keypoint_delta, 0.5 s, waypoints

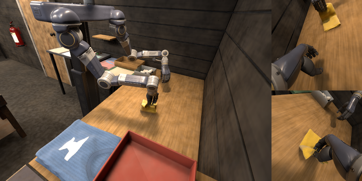R 125 571 695, -4 99 -13, 27 13 95, 3, tips 15 39 123, 21 58 125, 4 57 125, -13 53 122, -27 55 109. L 282 554 1033, -1 100 9, -14 -9 99, 51, tips 15 -14 124, 22 -80 125, 4 -80 126, -13 -80 121, -28 -82 110. Base. Camera 1469, 3 55 83, 100 -5 0

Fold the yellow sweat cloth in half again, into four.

R514503561490491472488495463t502517494i499490496m500495499r500499500l500498500 L500500500500500504501501496t500499500i500501500m500500500r500500500l500500500 B500500500
